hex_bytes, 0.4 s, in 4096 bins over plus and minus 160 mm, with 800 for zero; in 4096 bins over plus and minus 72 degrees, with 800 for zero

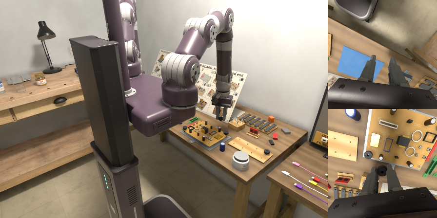R 269 579 971, 1 100 -1, -88 1 47, 24. L -188 521 1267, 0 100 -1, -82 0 58, 33. Base. Camera 678, -2 47 88, 100 5 0

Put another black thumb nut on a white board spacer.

66EBBF80F8067F446EFF0800800800800800800A54800800800
